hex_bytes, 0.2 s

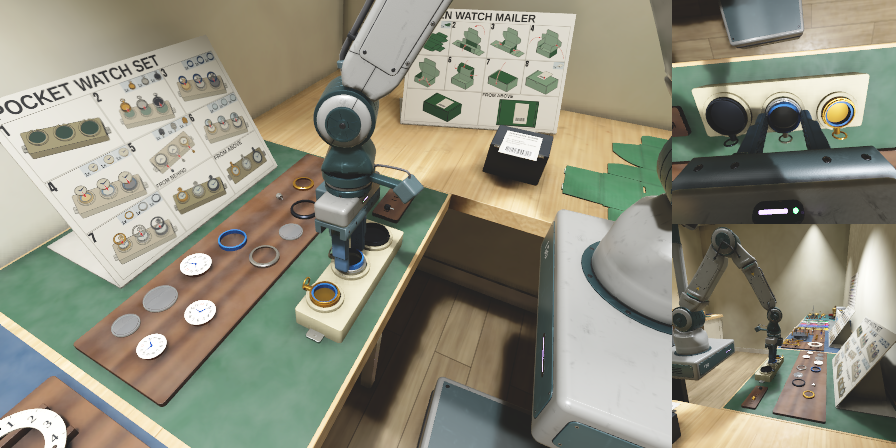R 29 409 425, 5 100 -3, -48 0 -88, 43. Base. Camera 468, 1 64 77, 100 -2 0

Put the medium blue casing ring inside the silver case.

8017FC8257F77807FEA3C800800800
